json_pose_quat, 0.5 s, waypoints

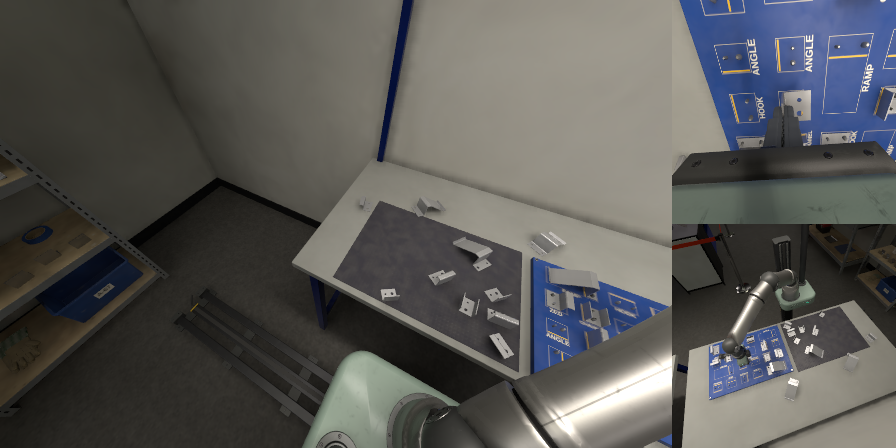R 531 -460 98, 0 0 -100, -100 -1 0, 1. Base. Camera 0 186 661, 56 30 -77, 47 -88 0
{"arm": {"position": [0.531, -0.460, 0.098], "rotation": [0.001, -0.712, 0.702, 0.002], "gripper": 0.001}, "base": [0.000, 0.000, 0.000]}

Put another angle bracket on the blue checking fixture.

{"arm": {"position": [0.535, -0.520, 0.066], "rotation": [0.000, -0.702, 0.712, -0.003], "gripper": 0.000}}
